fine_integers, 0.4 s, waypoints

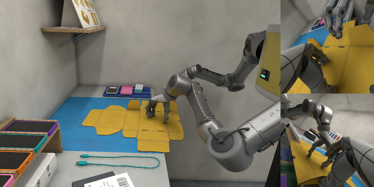R 464 -263 918, 38 49 -79, 48 63 61, 67, tips 12 9 134, 25 92 135, 6 93 135, -11 93 131. L 529 -161 868, 1 0 -100, -69 73 -1, 67, tips 12 -9 134, 25 -93 136, 6 -93 135, -11 -93 131. Base. Camera 633 731 1316, -1 -94 -34, -100 0 3
46420,-26264,91801,8956,26381,9053,6739,1171,854,13378,2466,9162,13527,638,9263,13531,-1117,9283,13134,52904,-16089,86839,-11602,29112,-86,6747,1178,-901,13384,2466,-9250,13565,642,-9285,13530,-1123,-9291,13129,0,0,0

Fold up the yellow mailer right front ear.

46404,-21264,91801,9052,26366,9083,6540,1162,1100,13382,2446,9195,13526,642,9205,13563,-1122,9238,13135,52910,-16026,86425,-11560,29144,-3,6660,1178,-1001,13384,2458,-9224,13570,651,-9286,13632,-1124,-9330,13128,-7,-41,4
